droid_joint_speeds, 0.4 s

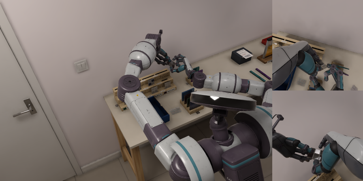R joints 85 55 -65 112 -17 -47 153, 876 -188 250, 76 62 -21, 65 -68 33, 33, tips 24 21 137, 24 95 138, 8 54 93. L joints 132 10 -99 59 108 -73 94, 891 -160 276, -28 -65 -71, -66 -40 63, 3, tips 21 -44 153, 30 -67 155, 6 -68 155. Torso joints 420. Base. Camera -408 534 1361, 70 -23 -67, -41 -91 -11

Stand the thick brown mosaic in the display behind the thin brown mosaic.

[0.20, 0.36, -0.11, 0.29, 0.79, -0.10, -0.29, 0.72, 0.000, 0.000, 0.000, 0.000, 0.000, 0.000, 0.000, 0.000, 0.000, 0.12, -0.06, -0.09, -0.13, -0.08, -0.11, -0.38, 1.00, 0.000, 0.000, 0.000, 0.000, 0.000, 0.000, 0.000, 0.000, 0.000, -0.001, 0.000, 0.000, 0.000]
